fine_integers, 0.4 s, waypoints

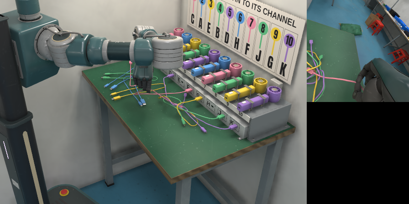R 340 -287 119, 7 0 -100, -80 -60 -5, 0, tips 17 40 107, 19 51 108, 6 45 63, -10 43 55, -22 42 50. Base. Camera -606 -1108 892, 64 54 -55, 64 -76 0
33995,-28745,11877,-27790,13980,-994,0,1721,3987,10722,1909,5114,10829,647,4490,6259,-1007,4333,5540,-2200,4201,5020,0,0,0

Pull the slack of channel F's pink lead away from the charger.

33712,-28812,12482,-27595,14438,-778,0,1938,5091,10104,2136,4117,10213,643,4465,6235,-1016,4392,5483,-2143,4154,5013,-6,1,-4
